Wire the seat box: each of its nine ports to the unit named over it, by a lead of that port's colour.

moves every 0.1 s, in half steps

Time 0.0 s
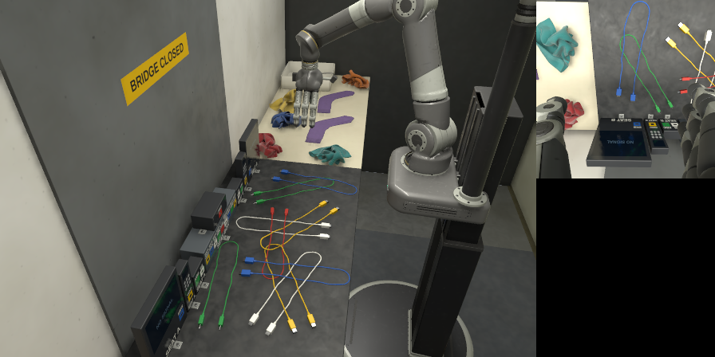C535 R531679615500600500473500404152t500408676i530590678m500590678r470590678e598569555

hold
Ri500503499r500503499
Ri500513494r500513494
Ri500520490r500520490
Ri500528482r500528482
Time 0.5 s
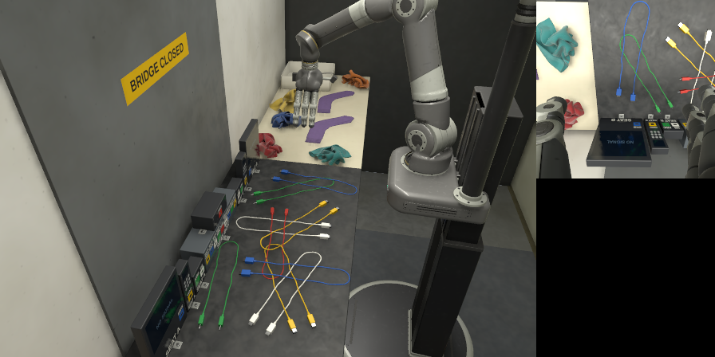C535 R531679615500600500473500404152t500408676i530605671m500590678r470605671e598569555

Ri500522485r500522485
Ri500515489r500515489
Ri500507494r500507494
hold
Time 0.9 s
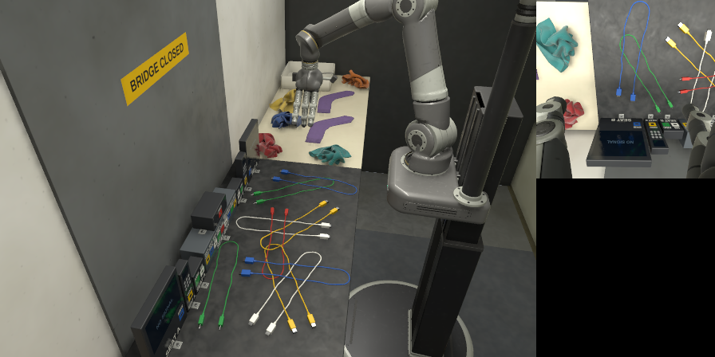C535 R531679615500600500473500404152t500407676i530623659m500590678r470623659e598569555

Rt500501500m500499500
R499502499501498499500t500509500m500491500
R497504494503492500500t500512500m500488500
R495508491506486500500t500511500m500489500
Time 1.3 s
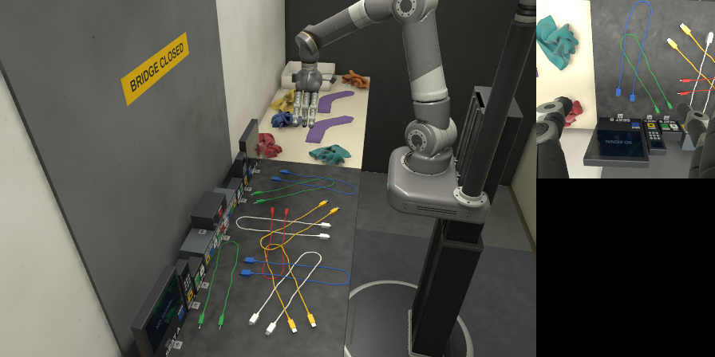C535 R531680615500600501476501403144t500415677i530620661m500582679r470620661e598569555

R493512487507484499500t500509499m500490499
R491516484509480497500t500508499m500489499
R488520481511476497500t500507500m500489500
R485522478511476497500t500506500m500488500
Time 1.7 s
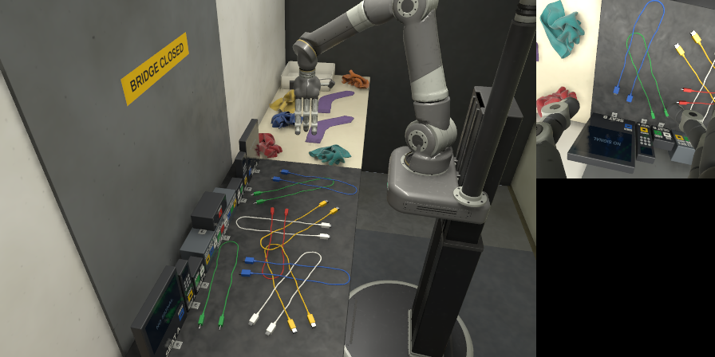C535 R528684611501600509493509401118t500426676i530620661m500567678r470620661e598568553

R485524476510476496500t500507500m500488500
R484528474510476496500t500508500m500488500
R482530473511476495500t500508500m500488500
R481530471510476493500t500509500m500488499
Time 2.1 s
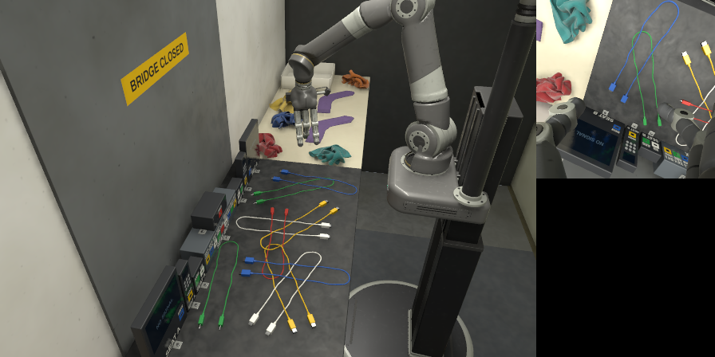C535 R525690606502598518513517402096t500433676i530620661m500553678r470620661e595569552

R480530470510476493500t500509500m500488494
R481532471510476493500t500509499m500488488
R480534470510478493500t500510500m500487484
R480534470510478493500t500510500m500489488
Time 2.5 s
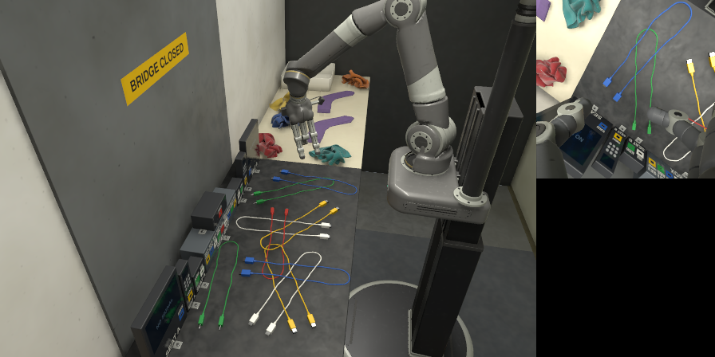C535 R520698599504597526531523408069t500443676i530620661m500535664r470620661e590570552

R480534470510478493500t500510499m500490493
R481534468509478492500t500511493m500490498
R481534468509478492500t500512487m500494499
R480534470509478492500t500512484m500495500
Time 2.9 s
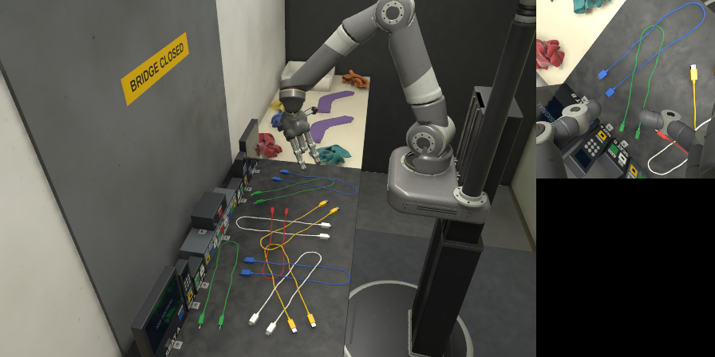C535 R516705592505594533548527417044t500458668i530620661m500526660r470620661e584572551

R480534470509480492500t500512487m500496500
R480536470509480492500t500509493m500496500
R480534470509480492500t500507497
R480534470507480490500t500506500
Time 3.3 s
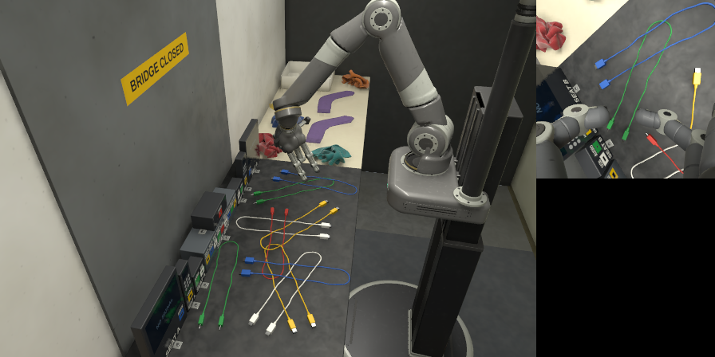C535 R511713586506591540562528427030t500469657i530620661m500522660r470620661e575576551

R480534470507480490500t500505501
R481536471509480489500t500503501m500499500
R482536470509480489500t500506498i500503498m500492496r500503498
R481536468509480489500t500504500i500505496m500501500r500505496
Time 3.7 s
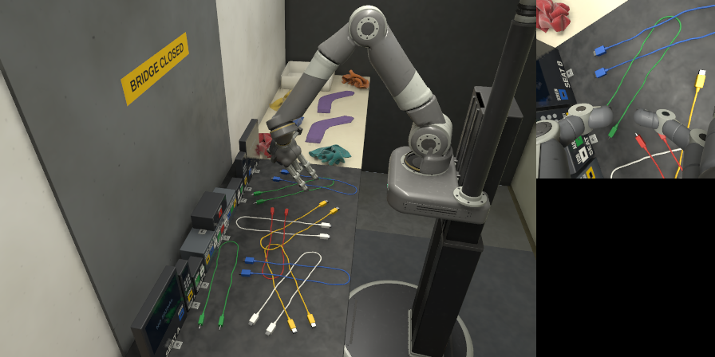C535 R508720580506589546574527438024t500473658i530620661m500520659r470620661e565582548

R481534471509480489500t500505498i500503497m500494497r500503497
R481536471509480489500t500501501i500503497m500504502r500503497
R481536471507482487500
R480536470509482486500i500505496r500505496
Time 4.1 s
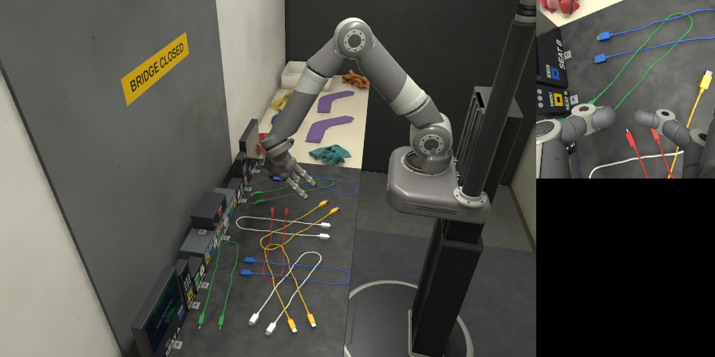C535 R503728573507585553584523451020t500476658i530621660m500519659r470621660e555589545

R481536471509480486500
R481536471509480486500i500503497r500503497
R481536471509482486500
R481538471509482486500
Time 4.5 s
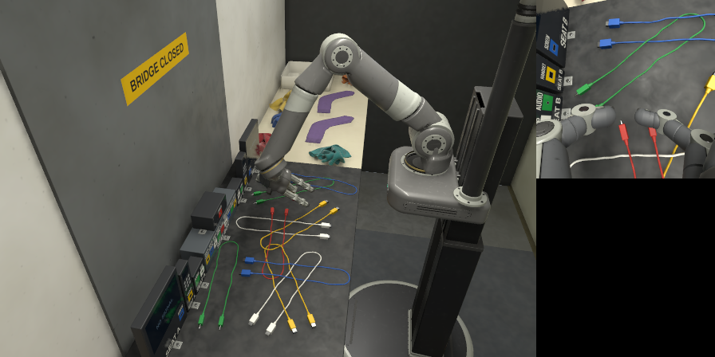C535 R499736567508580560593516466022t500476658i530625656m500521660r470625656e545597539

R482538473507480485500
R484536474509480483500
R485534476509482483500
R486534477509482483500
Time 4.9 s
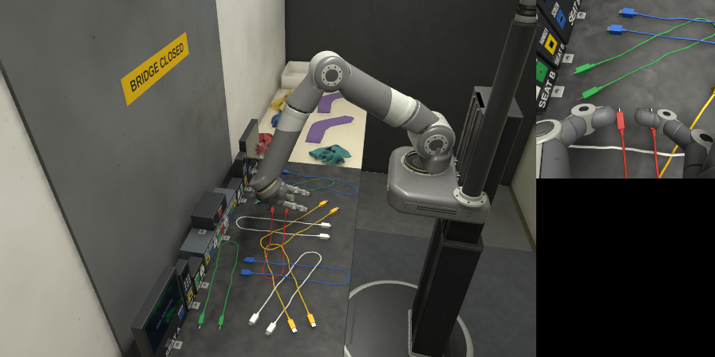C535 R495745561509574567598503482022t500476658i530625656m500521660r470625656e537608532

R486532480509482483500
R491530484507484485500
R492526488506486486500e482536484
R493520493505490490500e486528491
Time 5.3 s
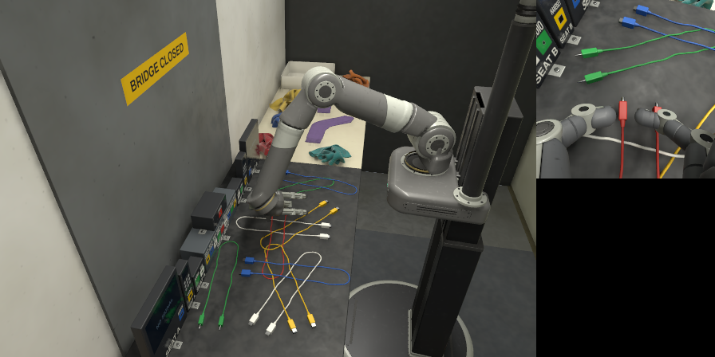C535 R493751558510569572600492494022t500476658i530625656m500521660r470625656e532617526

R497518494503494494500
R499512496
hold
R500498500500500500500
